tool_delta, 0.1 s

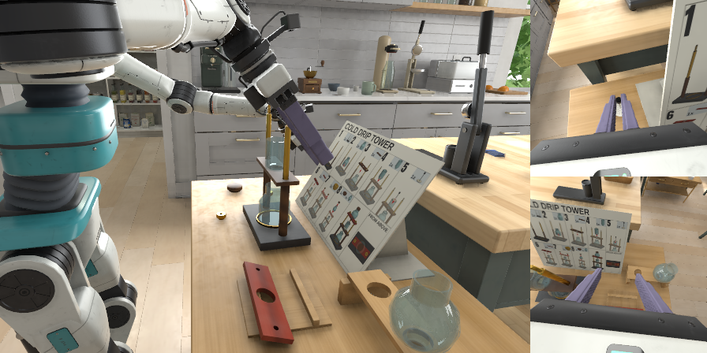R 94 156 569, 60 79 11, 18 0 -98, 79. L 207 355 1060, 65 75 8, 13 0 -99, 12. Base. Camera 448, 1 35 94, 100 -3 0

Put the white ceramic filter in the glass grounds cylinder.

R500500499 L512501461497500503496 B500500500
